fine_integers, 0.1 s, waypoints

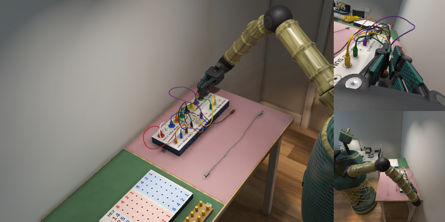R 763 -447 97, 25 96 -10, 97 -25 1, 10. Base. Camera 189 974 1270, 37 -67 -65, -90 -42 -9
76327,-44737,9731,-14683,-11480,-13398,995,0,0,0

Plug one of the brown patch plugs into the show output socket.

76298,-44703,9088,-14706,-11485,-13408,0,-2,5,-3
